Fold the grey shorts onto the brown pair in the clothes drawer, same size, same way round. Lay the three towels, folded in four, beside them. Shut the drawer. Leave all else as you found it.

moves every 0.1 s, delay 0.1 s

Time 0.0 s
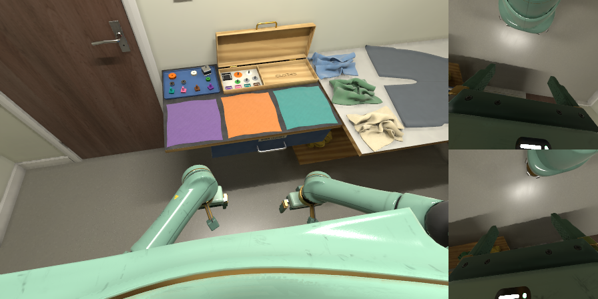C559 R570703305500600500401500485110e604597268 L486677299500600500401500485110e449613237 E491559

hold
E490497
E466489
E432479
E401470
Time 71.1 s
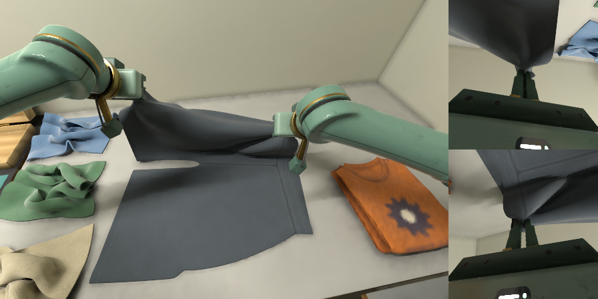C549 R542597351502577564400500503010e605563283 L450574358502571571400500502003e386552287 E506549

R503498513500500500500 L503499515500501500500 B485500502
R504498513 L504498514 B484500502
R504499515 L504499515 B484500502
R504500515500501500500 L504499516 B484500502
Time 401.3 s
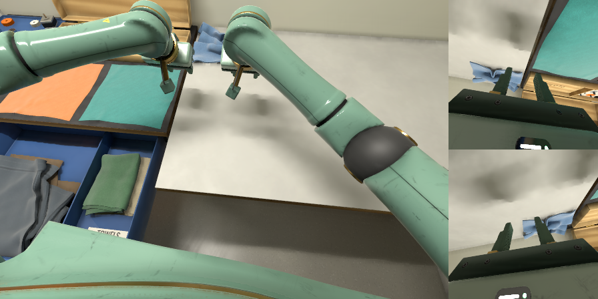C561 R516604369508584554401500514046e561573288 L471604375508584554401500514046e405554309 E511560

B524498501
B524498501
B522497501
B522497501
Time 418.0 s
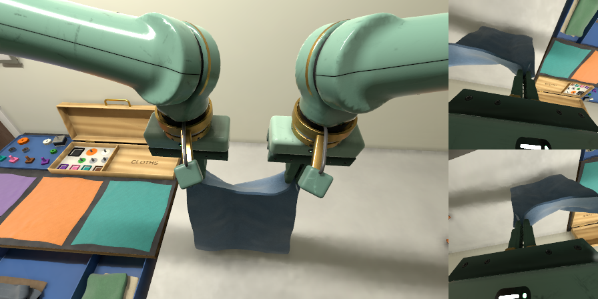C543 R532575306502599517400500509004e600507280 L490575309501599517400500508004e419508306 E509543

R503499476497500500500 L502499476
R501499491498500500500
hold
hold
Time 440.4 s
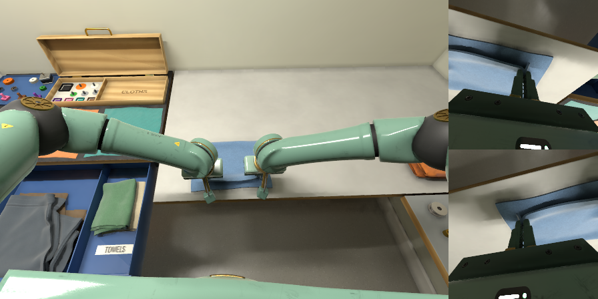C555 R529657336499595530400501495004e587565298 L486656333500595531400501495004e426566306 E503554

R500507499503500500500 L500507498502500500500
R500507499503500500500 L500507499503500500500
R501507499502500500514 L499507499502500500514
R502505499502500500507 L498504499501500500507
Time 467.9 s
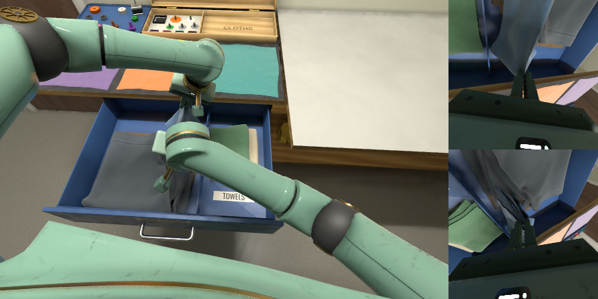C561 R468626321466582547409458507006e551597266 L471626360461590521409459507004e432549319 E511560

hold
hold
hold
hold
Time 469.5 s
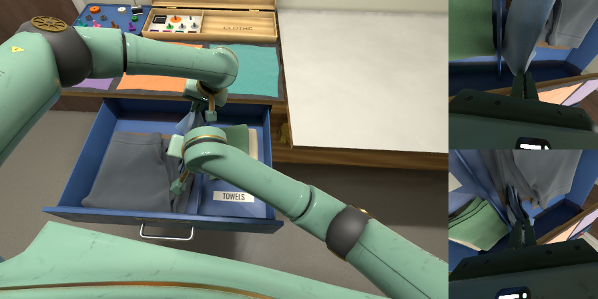C561 R479629320468583546408461507006e560600264 L482631359462590520409460507004e442553319 E511560

R536514496498499497500 L536513497
R531514497498499498500 L531513497501501497500
R528514497498500498500 L528512497501500497500
R528514497499500497500 L528513497500500497500
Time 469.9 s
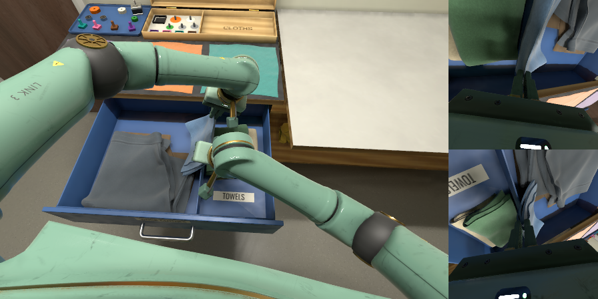C561 R493636319471585543407464507006e571601261 L496636358466592520407464507004e454558317 E511560

R529515497498500495500 L529514498500501495500
R528515498497500492500 L527514498500501492500
R517510498 L516509498
R505503499 L505502499
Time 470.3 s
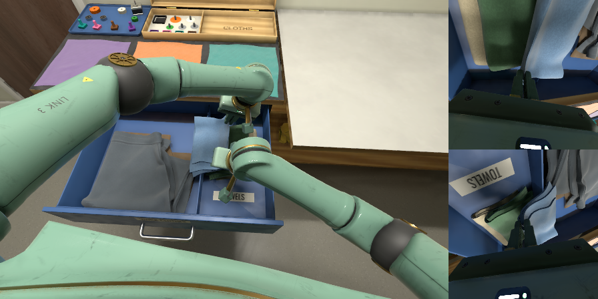C561 R503642318477588541404472507006e577601258 L506642357473594520405471508004e462563314 E511560

L501499500500500499500
R500499500500500499500
hold
hold
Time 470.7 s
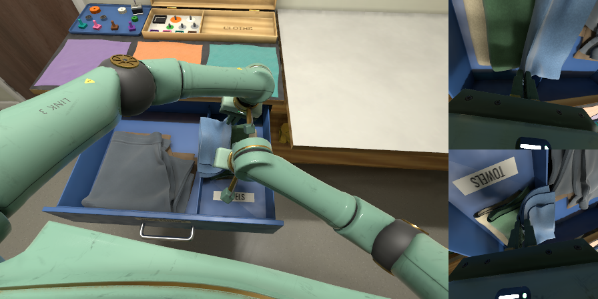C561 R503642318478588541404472507006e577601259 L506642357474595520404472508004e462563314 E511560

hold
hold
hold
R508501499499500496500e503497503 L507501500500500496500
R515502499499500493500e505496504 L515502500500500492500
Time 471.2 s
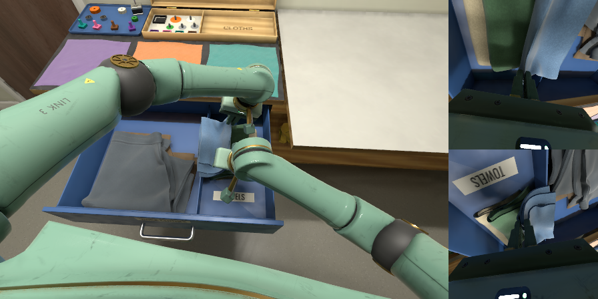C561 R504642318480589541404474508006e578601259 L507642357476595519404474508004e462563313 E511560

R518503500499500492500 L518503500500500491500
R517505500498500492500 L517504499500500491500
R515505499498500491500 L516505499500500491500
R514505499499500491500 L514505500500500491500
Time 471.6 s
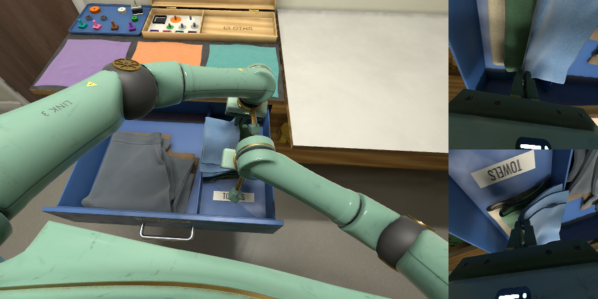C561 R512644318490592539401486508006e579600260 L515644357488597519401486507004e463564313 E511560

R512506499499500492500 L513506500501501492500
R511507499499500492500 L511507500501501492500
R506504500 L507504500500500495500
R502501500
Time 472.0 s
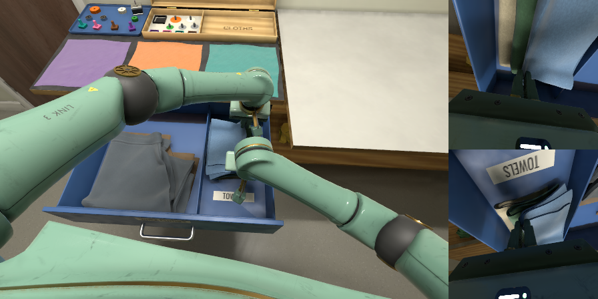C561 R516647318499593538400496508006e579600260 L519647357497598519400496508004e463566312 E511560

R501500499500500499500
hold
hold
hold
hold
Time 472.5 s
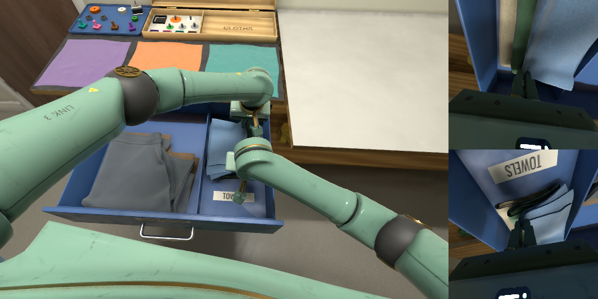C561 R516647318500593538400497508006e578600260 L519647357498598519400496508004e463566312 E511560

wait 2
R500499500500500500540 L500500500500500499540
L500500500500500499540
L500500499500500500540
L500499499500500500512
R500497499 L500497499
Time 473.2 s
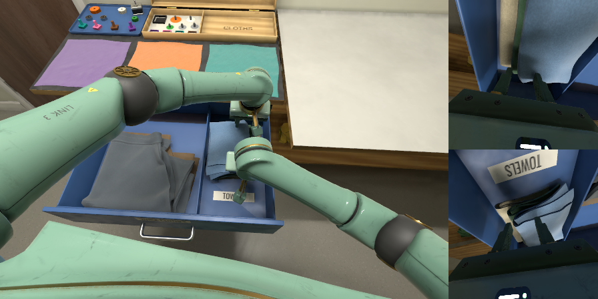C561 R516647318500593538400496508046e578600260 L519647357498598519400496508044e462567312 E511560

R500489499 L500488499
R500481499 L501480499e494487507
R501477499 L501477499e494485508
R501477499 L501478499
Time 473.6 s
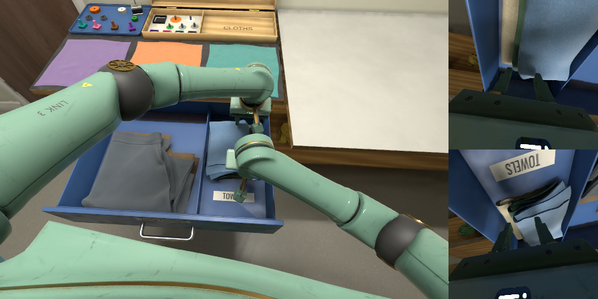C561 R516641318499593538400496508046e579599261 L520641357498598519400497508046e460562314 E511560

R501478499 L501478499
R501477499e499496506 L501477499
R501477499e499495507 L501477499
R501481499 L501480499
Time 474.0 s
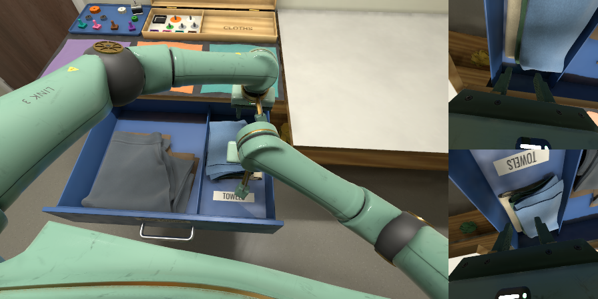C561 R517631318500592538400496508046e578598263 L520631356498598519400497508046e458557317 E511560

R500489500 L500488500
hold
hold
hold
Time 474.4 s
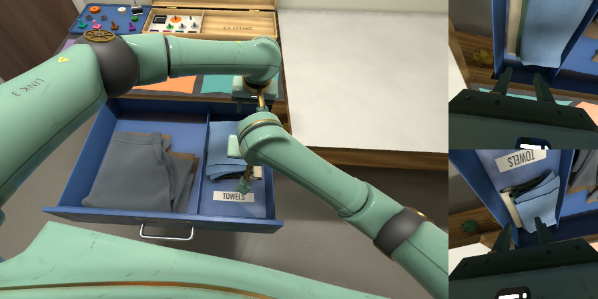C561 R517627318500593538400496508046e578598263 L520627356498598519400497508046e457555317 E511560

B499499501
B494494503
B486485508
B478477512
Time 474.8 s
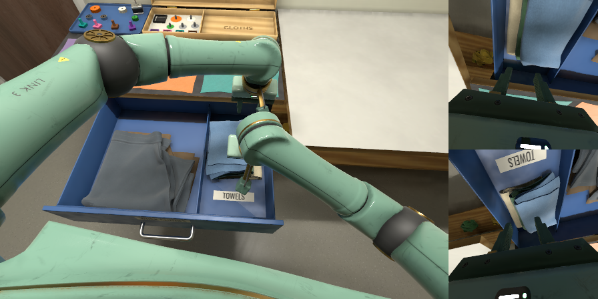C561 R517627317500593537400497508046e579598262 L520627356498598519400497508046e458555315 E511560

B473471515
B470468517
B471469517
B474472515
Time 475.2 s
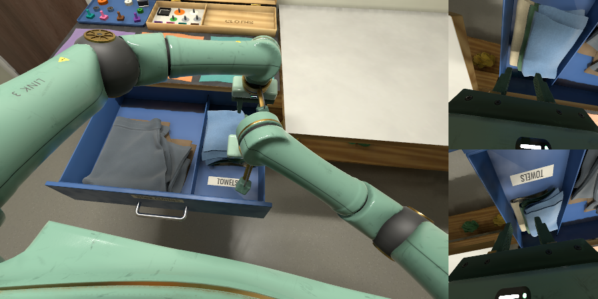C561 R517627318500593538400497508046e579598262 L520627356498598519400497508046e458555315 E511560

B480479511
B488487507
L499501501500500500500
hold
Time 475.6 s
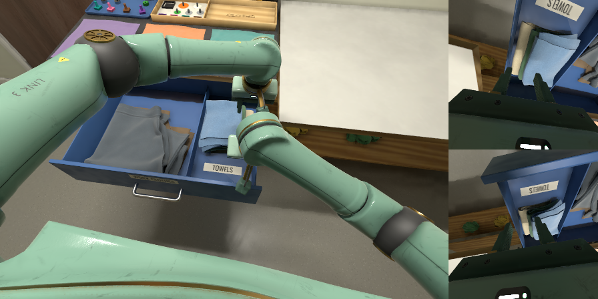C561 R517627318500592538400496508046e578598264 L520627356498598519400496508046e457555318 E511560

hold
hold
R509496496500500499500 L484496504501505500500
R518493493500501498500 L467494509501511500500
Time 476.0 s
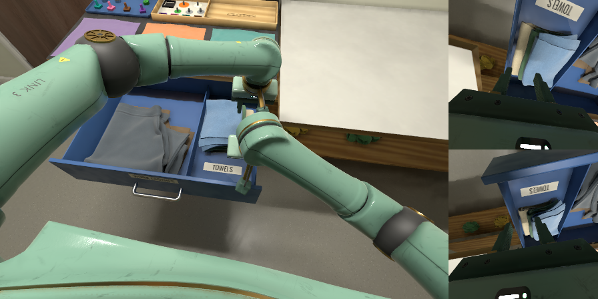C561 R517627318500593538400497508046e579598263 L520627356498598519400496509046e454555318 E511560

R521492492 L459493511502513500500
R521493492500501498500 L460493509502513500500
R522493493500502497500 L461493507502512500500
R521492494 L462494505503512500503
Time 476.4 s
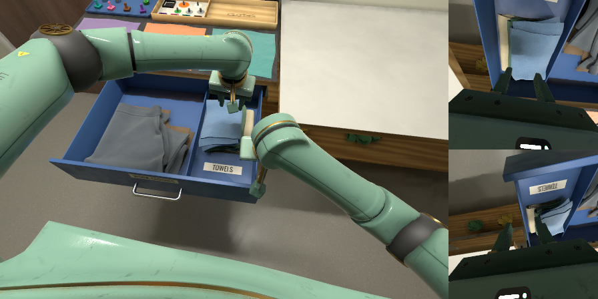C561 R527624314503592538400499509046e585598260 L502624360502597522404496527046e435554319 E511560

R520492494501501498500 L462494502505513501500
R520493494501501498500 L463494500506513502495
R519493496 L464494497508512503500
R518493497500501499500 L465495494509512503500
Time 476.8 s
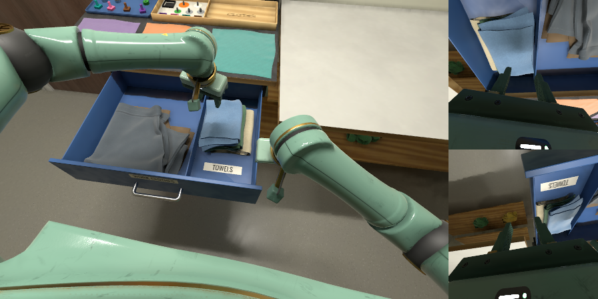C561 R535620312506592539401502511046e592597257 L486622361505595529411491545044e417552315 E511560

R518493498500502499500 L465495491510513504500
R517492499 L466495489511513504500e462495482
R516493500501501499500 L466496488512512504500e463495480
R516493500501501499500 L466496487513512505503
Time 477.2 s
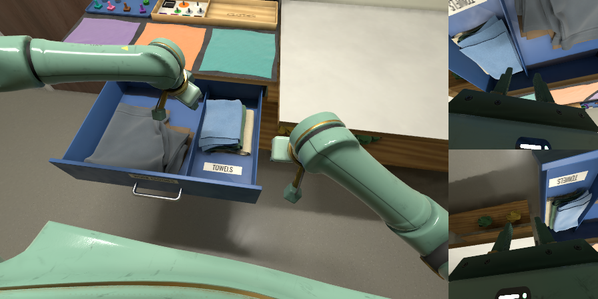C561 R543618312507592539401502512046e597595255 L471620357507590543422478559044e400551307 E511560

R515493501501501500500 L468497486513512506500
R515493502 L468497485513512506496
R514494502500501500500 L468496484513511506500
R512494502501501501500 L468497483512511506500
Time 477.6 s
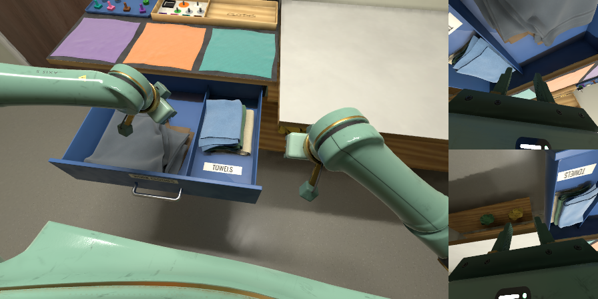C561 R550615312508591540401502514046e602592254 L457618351509580559436460565043e386550295 E511560

R512494503501501501500 L469498482512510507500
R512495502 L471498481512510508500
R511495503501501500500 L472499480512510508500
R509495503 L472500478511509508503
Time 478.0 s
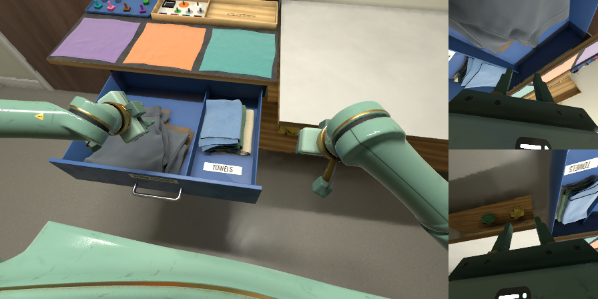C561 R555612314507591541401501515046e606590252 L442617342512568572454439565043e375548280 E511560

R508495502 L474501475511509509500
R508496502500501501500 L477501474511509509495
R508497502 L479502471510508509500
R507497502 L481504467510508510500
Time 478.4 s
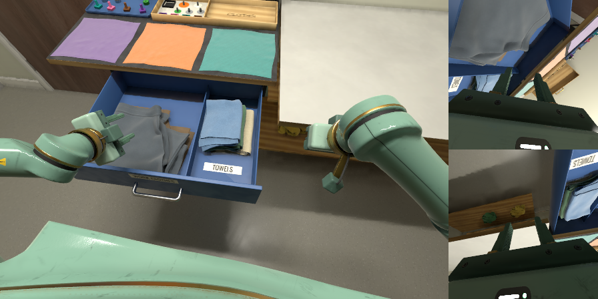C561 R558611315507591541401500516046e608589252 L433618332513559579469426560041e368545267 E511560

R505497502501500500500 L484506463510508510500
R504497502 L488507461510507510500
R504498501 L492509459509506510500
R503498501 L496512458508506509503
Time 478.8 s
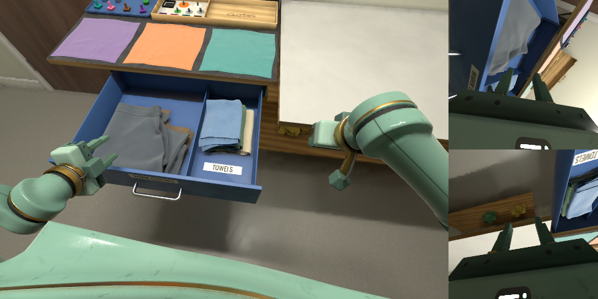C561 R561609316507590542401500516046e609588251 L426621313513549586490414550041e367544262 E511560

R502499500 L501515460506505508500
R502499500 L507517463505504507496
L513520467503503506500
R501499500 L519523470501502505500
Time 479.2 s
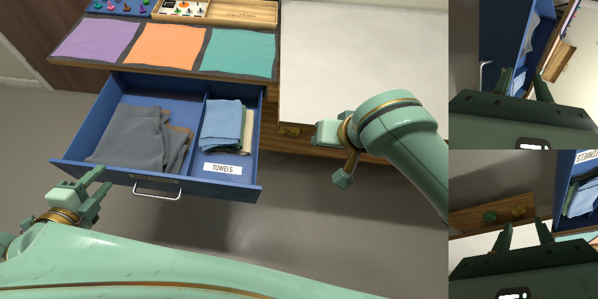C561 R562609316507590542401500516046e610588251 L429628297514544589503410544040e370556266 E511560

L523524476499501504500
L525525482498500502500
L526526487498499501500
R499500500 L526525491498499501503
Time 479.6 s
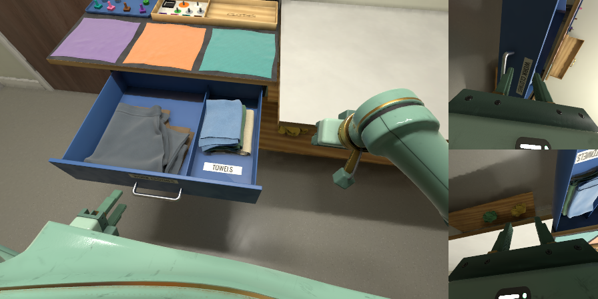C561 R562609316507590542401500516046e610587251 L438638289514545588506411545040e379575268 E511560

L523522497
R499500499 L521520501499500500495
R499501499 L518519504499500500500
R498501499 L515517506e516514506
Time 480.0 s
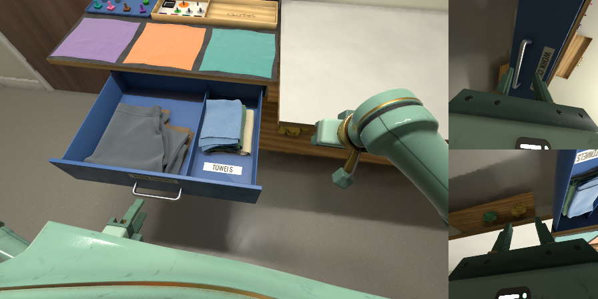C561 R561609316507590542401500516046e610588251 L448648288512546588507411546038e387585268 E511560

L509509504
L503502502
L500500500
hold
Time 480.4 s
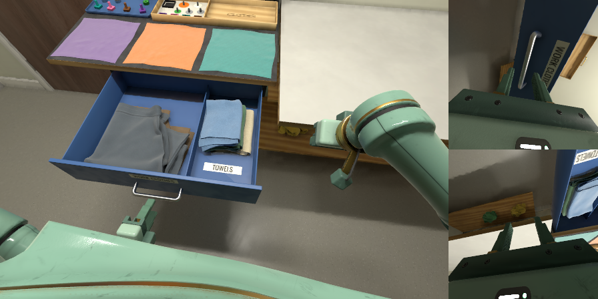C561 R561610316507590542401500516046e609588251 L451651290512547587507412546038e390587269 E511560

hold
hold
R501499500
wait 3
L500503506500500500497
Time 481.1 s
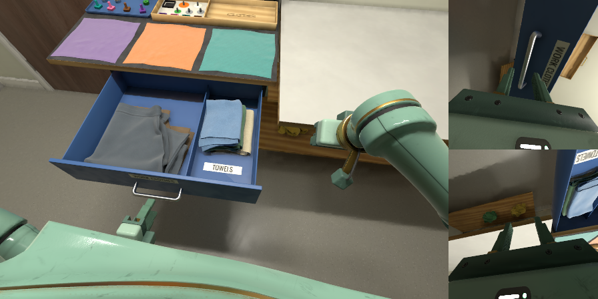C561 R561609316507590542401500516046e610588251 L451651290513547587507412546038e390587269 E511560

L501506512500500500505
L502506515
L501506515500500500497
L501507514
